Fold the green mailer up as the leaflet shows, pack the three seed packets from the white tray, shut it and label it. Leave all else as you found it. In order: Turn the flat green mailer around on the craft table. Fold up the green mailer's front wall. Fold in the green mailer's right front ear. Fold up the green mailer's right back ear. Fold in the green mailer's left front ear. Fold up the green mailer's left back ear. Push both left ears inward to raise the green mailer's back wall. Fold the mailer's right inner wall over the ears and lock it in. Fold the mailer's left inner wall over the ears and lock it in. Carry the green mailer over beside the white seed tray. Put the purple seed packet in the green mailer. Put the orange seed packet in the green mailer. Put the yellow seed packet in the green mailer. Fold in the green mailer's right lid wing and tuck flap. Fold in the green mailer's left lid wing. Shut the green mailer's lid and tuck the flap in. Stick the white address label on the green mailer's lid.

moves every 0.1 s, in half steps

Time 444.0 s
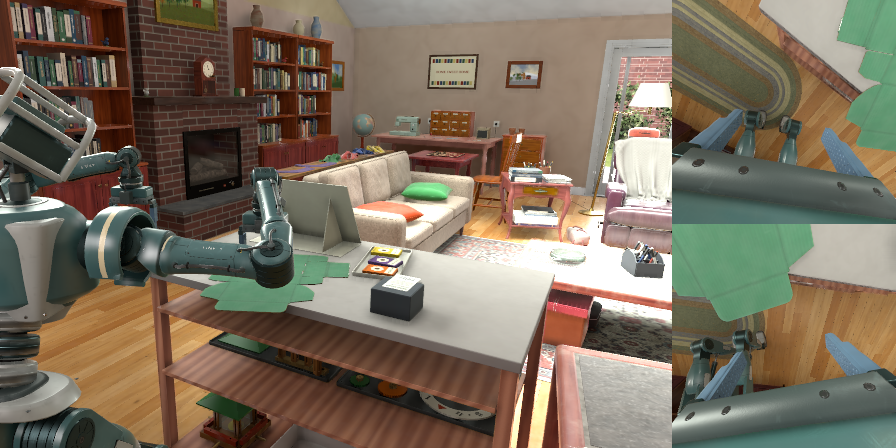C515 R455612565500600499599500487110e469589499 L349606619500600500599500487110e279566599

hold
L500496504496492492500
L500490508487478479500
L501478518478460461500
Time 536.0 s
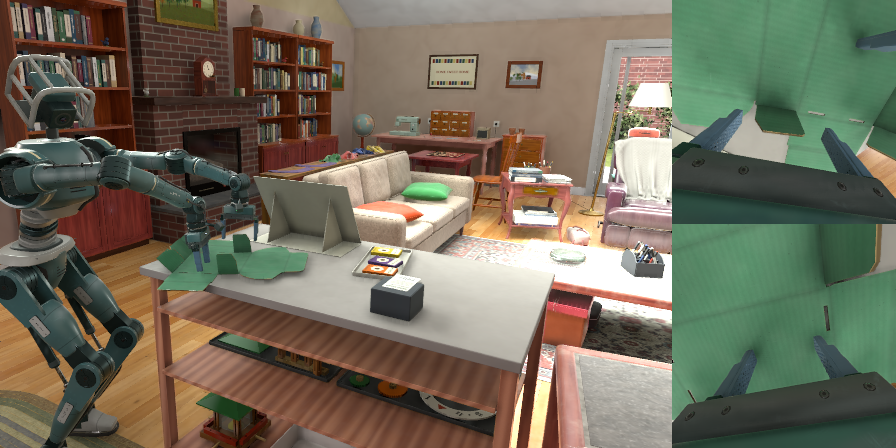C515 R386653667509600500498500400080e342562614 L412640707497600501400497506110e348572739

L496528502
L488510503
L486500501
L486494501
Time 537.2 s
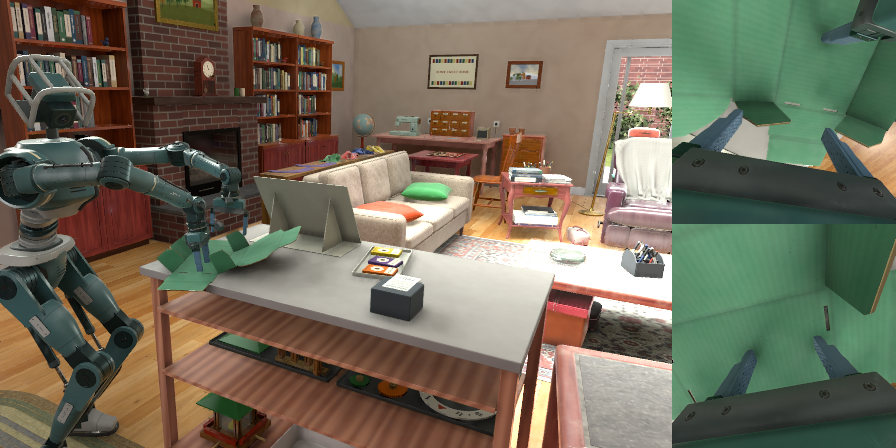C515 R386653667509600500498500400080e342562614 L401633708493600501400493506110e347565752

L458496502501500510500e493484524
L460500502501500512500
L462504500501500516500
L464508500501500518500
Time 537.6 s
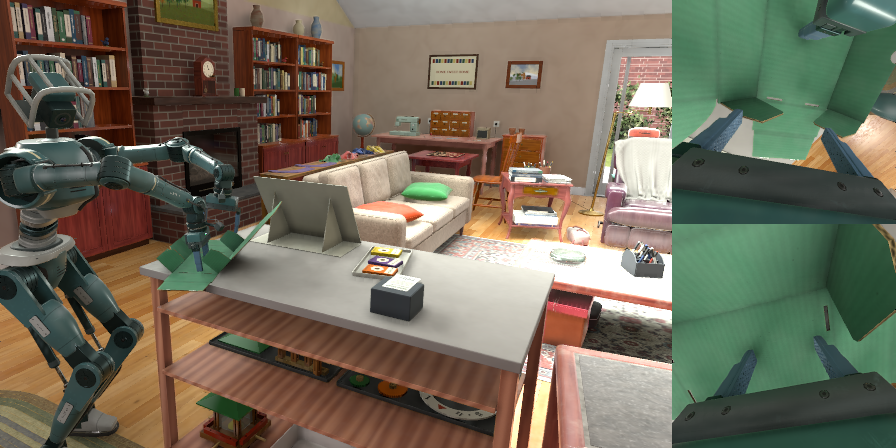C515 R386653667509600500498500400080e342562614 L393630708488599501401488506110e345562757

L466512502
L468516502501502512500
L472518502
L474520501501500510500
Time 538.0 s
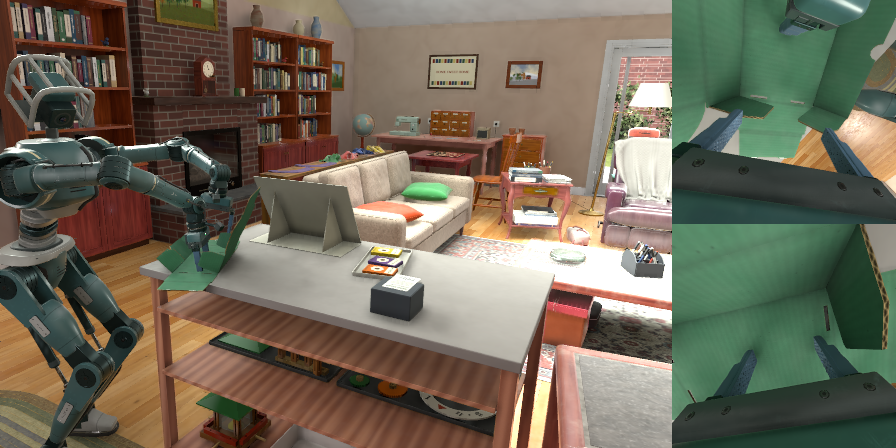C515 R386653667509600500498500400080e342562614 L387630708484599501402484507110e345562760

L478522503
L480522503500500504500
L484526503502500498500
L488528503500500492500e493498518
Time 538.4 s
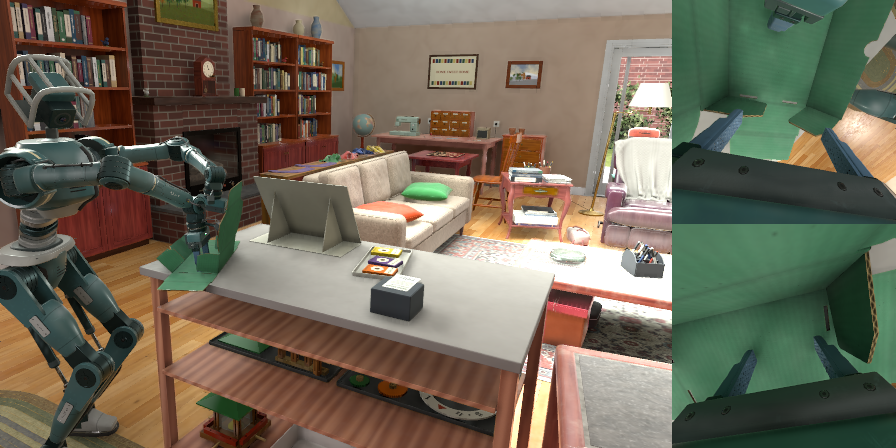C515 R386653667509600500498500400080e342562614 L383632708484599501401484507110e343562763

L494524502500500494500e495496512
L500520502500500500490
L504520500500500504500
L510520499500500506481
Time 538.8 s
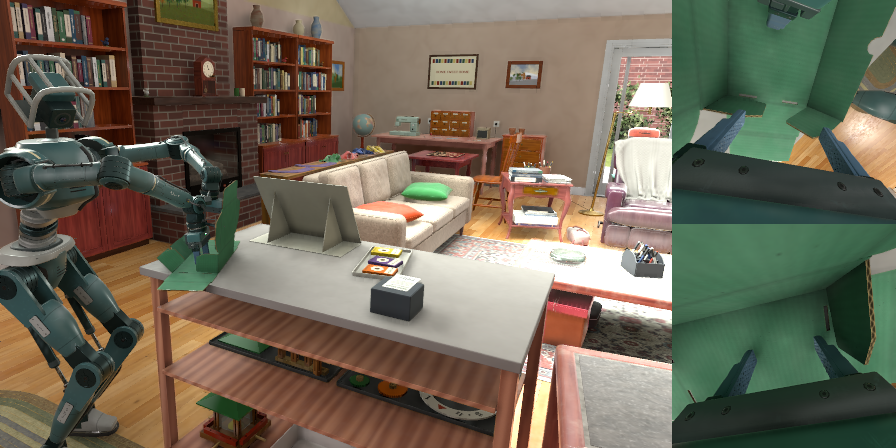C515 R386653667509600500498500400080e342562614 L382633709488599501401488507100e343561764

L512520499
L514520499500500502486
L516520499
L514520499500500500489
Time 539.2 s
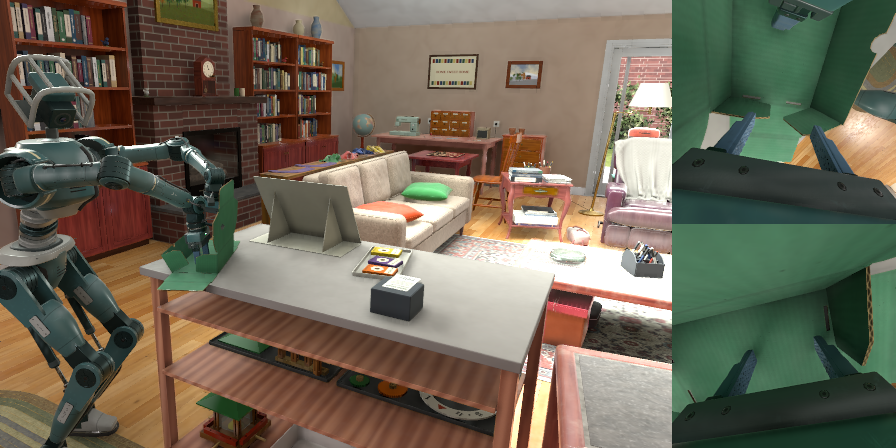C515 R386653667509600500498500400080e342562614 L384633709487599501401487507077e344562762

L516522499500500496500
L514520499500500492492
L514524501499500490500
L512524501499500490496
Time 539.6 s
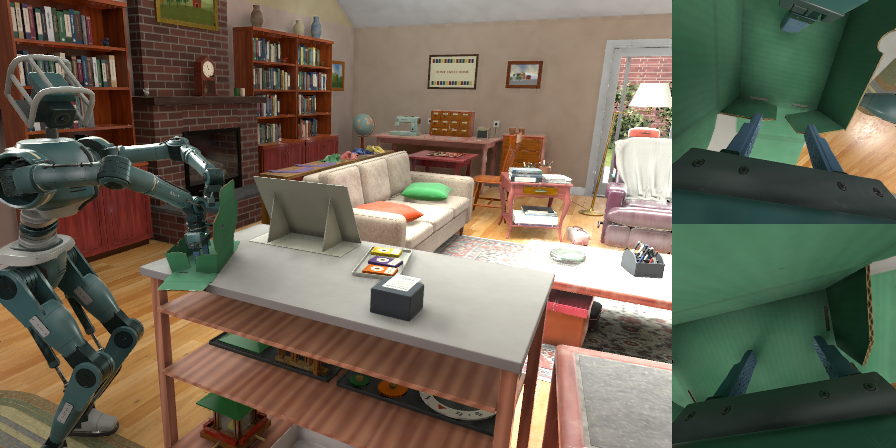C515 R386653667509600500498500400080e342562614 L386634708492600501401492507060e343562763

L510526501499500490500
L508526500499500490500
L506528492500496496500
L503532484500494502504
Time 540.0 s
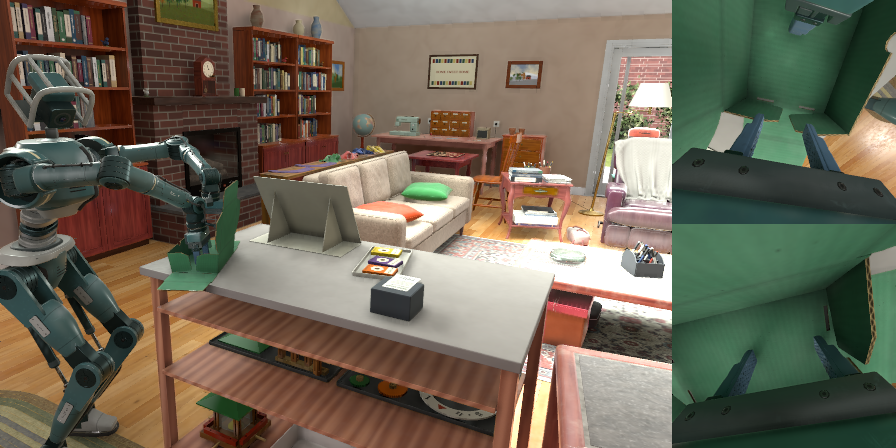C515 R386653667509600500498500400080e342562614 L387634708502600500400502505055e343561765

L501534476500496504500
L497540474500498506505
L497540476
L497542482e509514477
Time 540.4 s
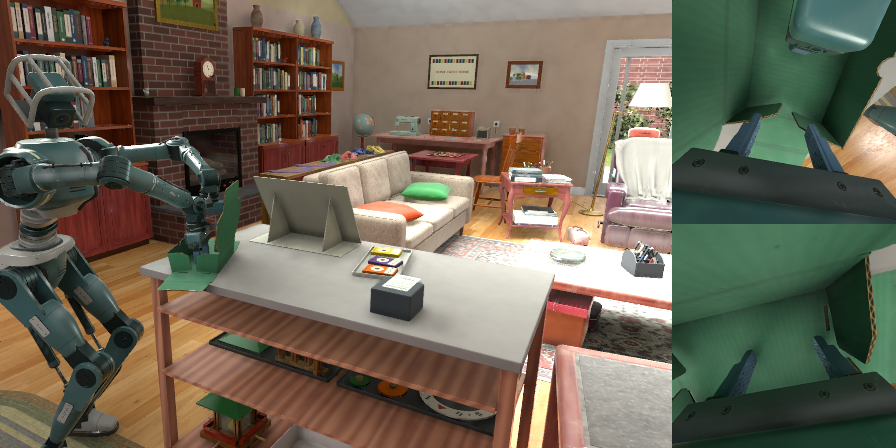C515 R386653667509600500498500400080e342562614 L388635702502600500400502503061e344562760

L499540488e505508484
L498538494e505512488
L498536500
hold
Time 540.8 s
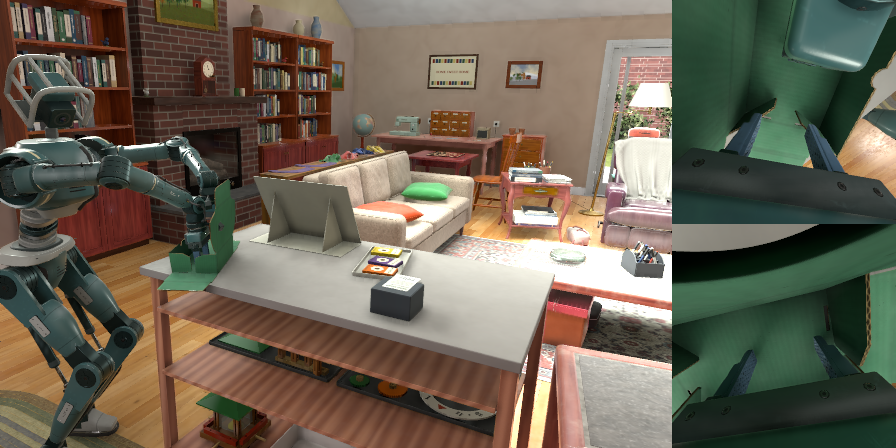C515 R386653667509600500498500400080e342562614 L387636700502600499400502503061e345561758

hold
R500520502
R500504504500500502470
R498482506
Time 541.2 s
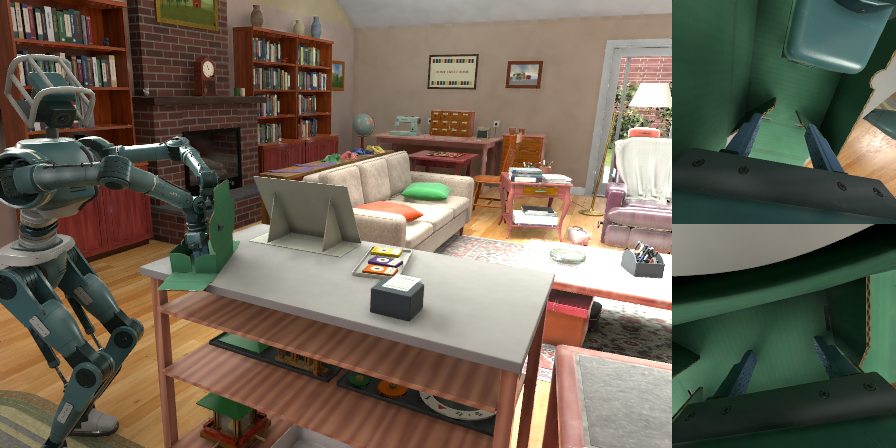C515 R386653667509600500498500400080e342562614 L387636699501600499400502503061e345561758

R496456504
R496426498e489446485
R493414488500500500460e485438477
R494418466500500502460e482448461
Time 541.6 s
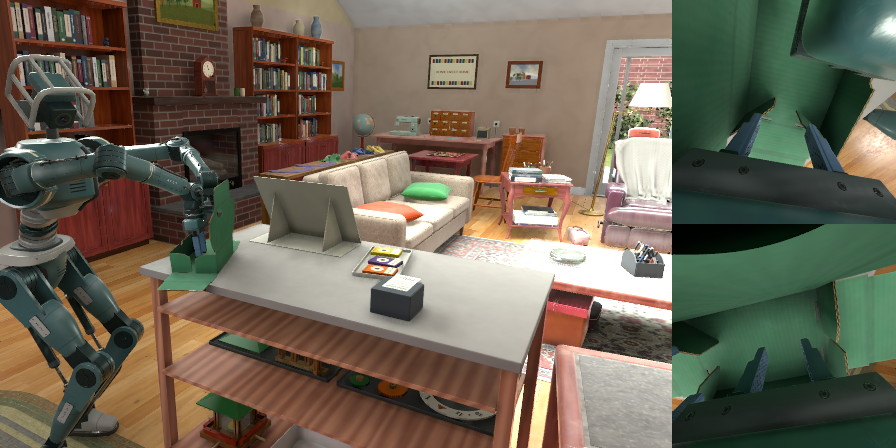C515 R384639666509600500498500400042e340552610 L388636699502600499400502503061e345561758

R495434440500500506460e477462441
R495460416501500510467e476480431
R499486402501500512500e476496427
R500506396503502510500e474508423
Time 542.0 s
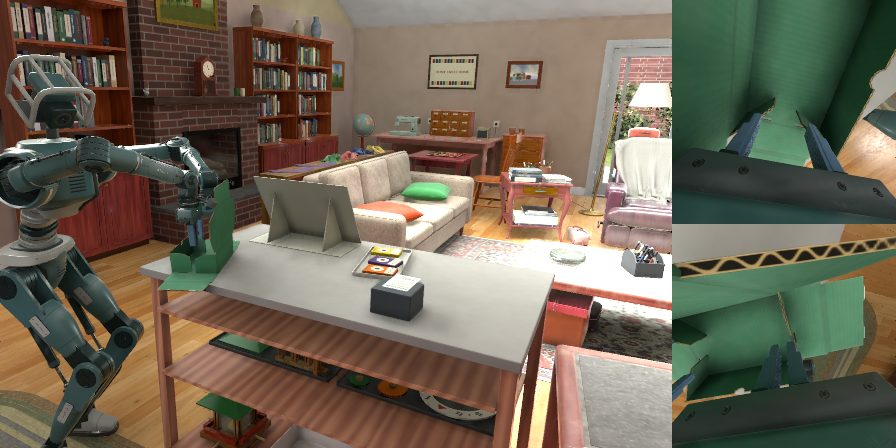C515 R383628650504600501498501400006e335547596 L388636699502600499400502503061e345561758

R498518396504502508500e470514424
R499530400508500504500e468522426
R501538404510500501500e466530428
R501544404510500501500e464532434
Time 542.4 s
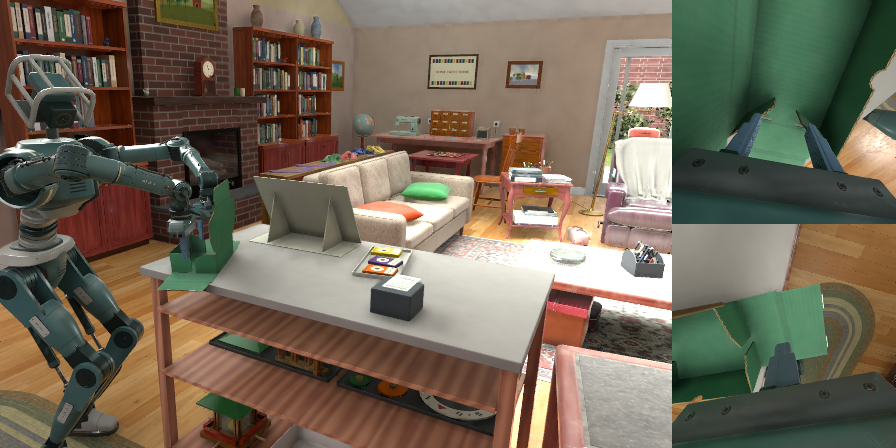C515 R382633628501600507497507400000e328552580 L388636699502600499400502503061e345561758

R499546406512500501500e463532440
R499548412514500501500
R502550422516500499500
R501556446518500499500
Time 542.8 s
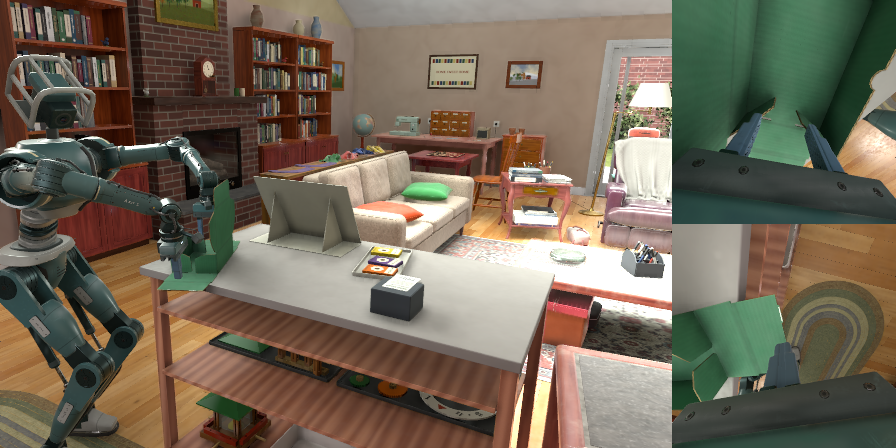C515 R382643610500598518497518402000e320560568 L388636699502600499400502503061e345561758

R500562468522500499500
R502564492526500499500
R502560508528500500500
R503538526526500501500
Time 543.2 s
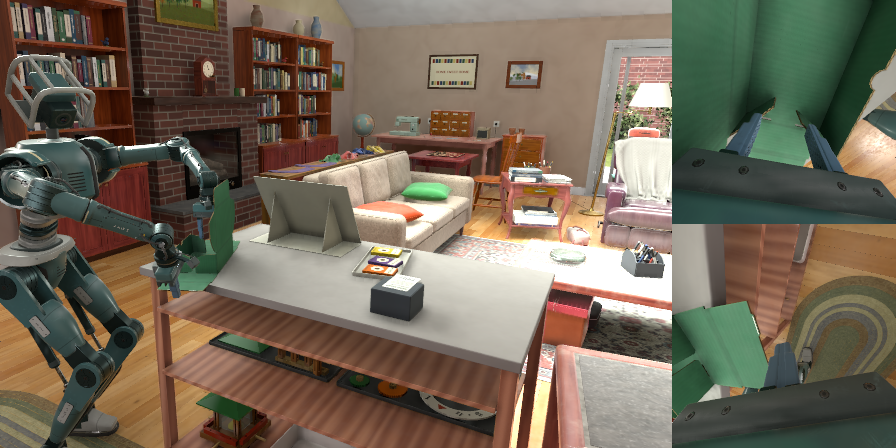C515 R381654606501594533497533406000e317571565 L388636699502600499400502503061e345561758

R504516534522500499500
R503502526512500499500
hold
hold
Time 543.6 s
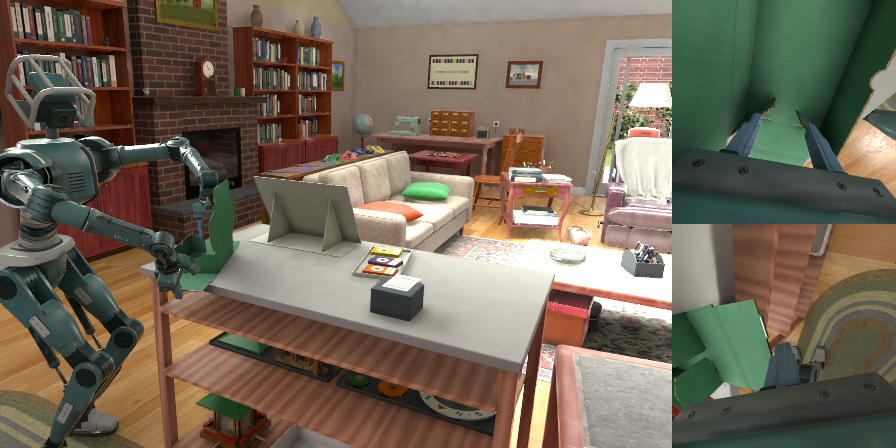C515 R382657611501589545497545411000e317575565 L388636699502600499400502503061e345561758

R502502502500500500500
R502500502
R502488502502500500500e500490498
R502474504504500500500e498482496
R502470506e498484496
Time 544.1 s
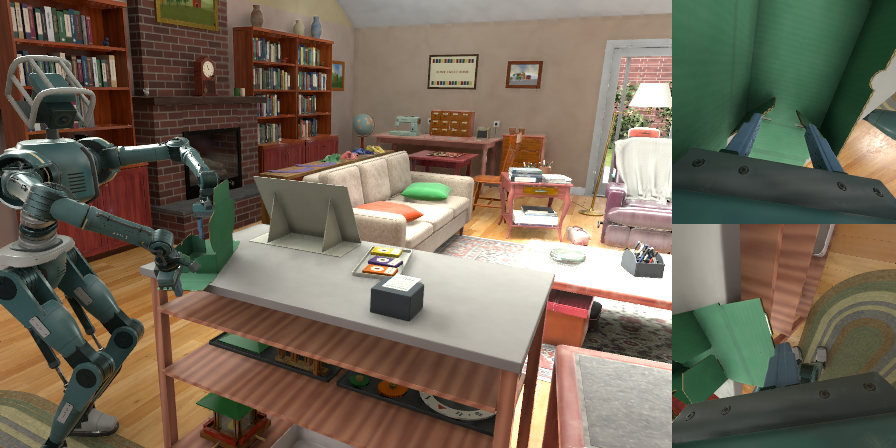C515 R382655612502589546498546411000e317573564 L388636699502600499400502503061e345562758

R503468510
R503468518
R503468524
R504472532
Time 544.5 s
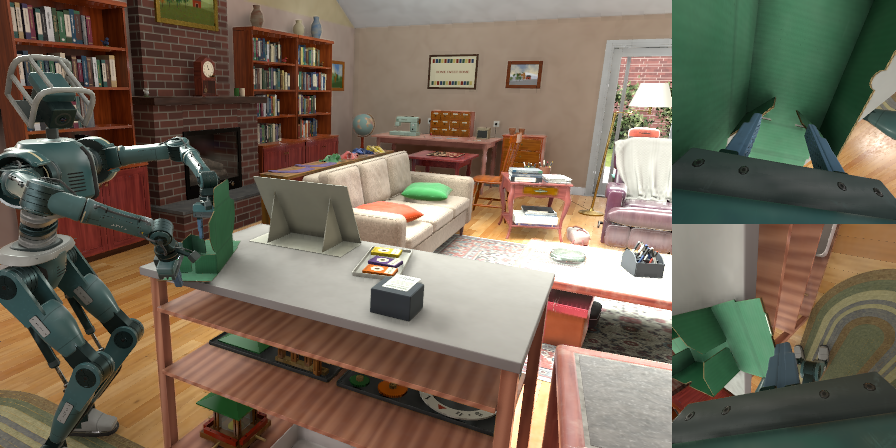C515 R382648613502589546497546411000e316569563 L388636699502600499400502503061e345561758

R504480536498500502500
R504492540504500502500
R504500538510498499500
R502494536
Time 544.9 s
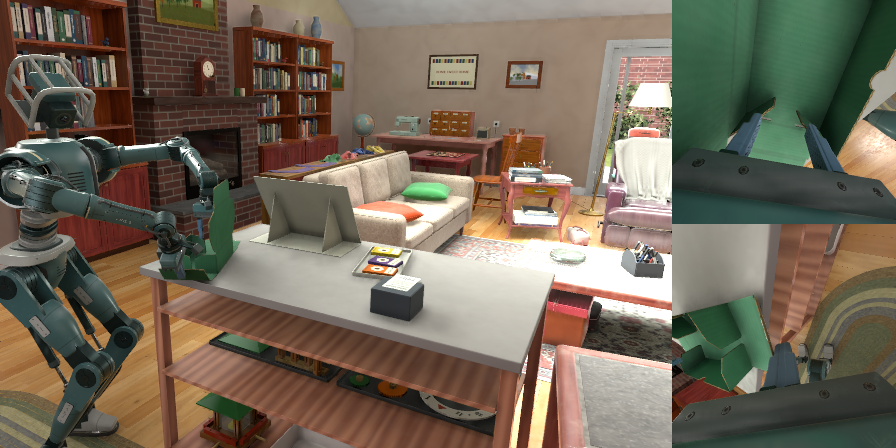C515 R382643620502587549498549413000e317569565 L388636699502600499400502503061e345561758

R502480538
R502466542496500502500
R504460544488500503500e519458523
R505458552478500501500
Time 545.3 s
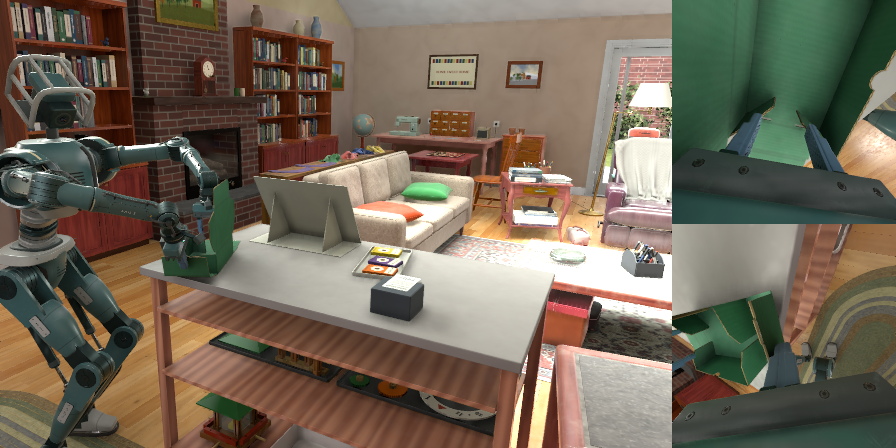C515 R382638626501588548497548412000e320564567 L388636699502600499400502503061e345561758

R505460554472500500520
R506472544476502493500
R508484532479502485500
R510490528479502479500
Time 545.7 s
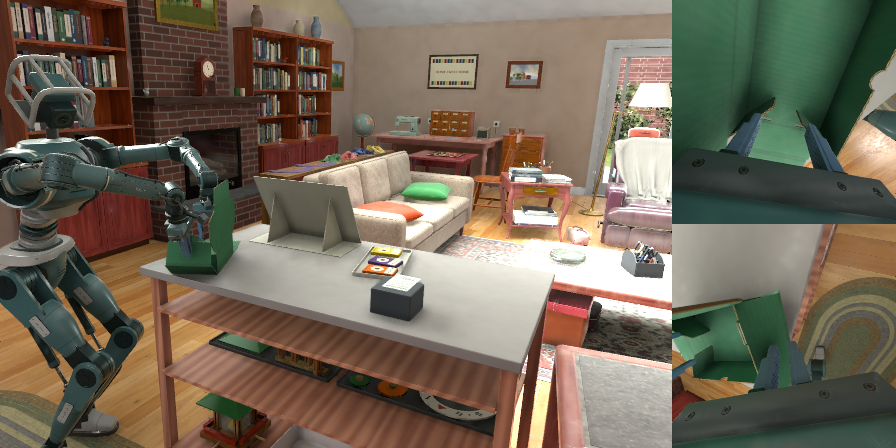C515 R382630636506595529498530404019e324554574 L388636699502600499400502503061e345562758

R510490530477502477523
R510490528477504475500
R507492526479504473535e509474526
R505496526481504473500e511490521
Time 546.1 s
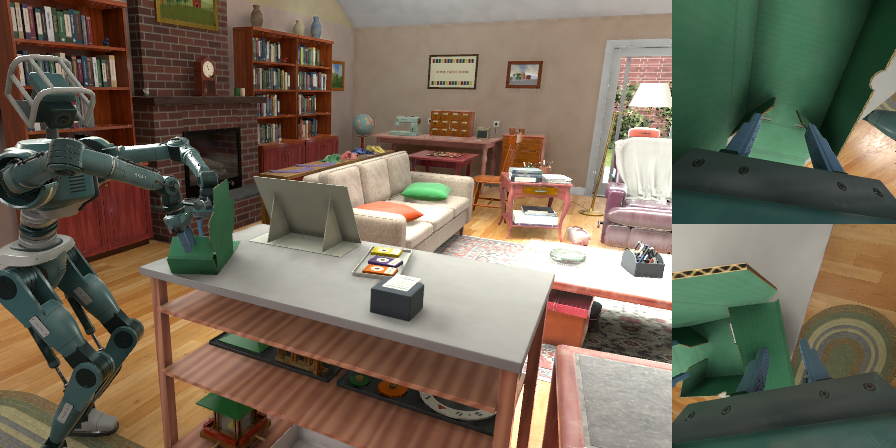C515 R384628641525596513500513401047e326546580 L388636699502600499400502503061e345561758

R504502528481506473523e515498525
R504510538483506473500
R504518546487504475500
R502524544493502484500
